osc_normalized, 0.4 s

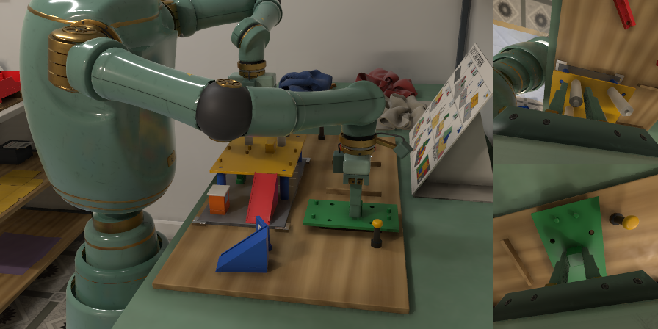R 576 -174 847, -1 0 -100, -7 -100 0, 25. L 336 136 921, 0 -1 -100, 100 -7 0, 32. Base. Camera 523 -1142 1338, -15 91 -38, 99 15 -4

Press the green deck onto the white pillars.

[-0.042, 0.060, 0.398, 0.000, 0.000, 0.000, 1.00, 0.100, 0.029, 0.328, 0.000, 0.002, -0.087, 0.42, 0.000, 0.000, 0.000]
